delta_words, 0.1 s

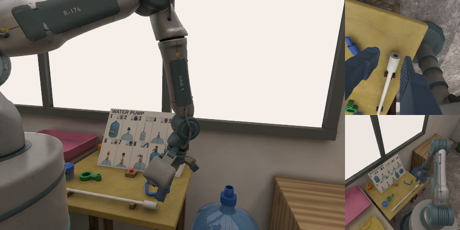R -28 398 599, -29 96 -4, -23 -11 -97, 40. Base. Camera 465, 1 21 98, 100 -3 0

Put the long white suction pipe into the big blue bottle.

R left 1 down 3 tipaway 0 B500500500
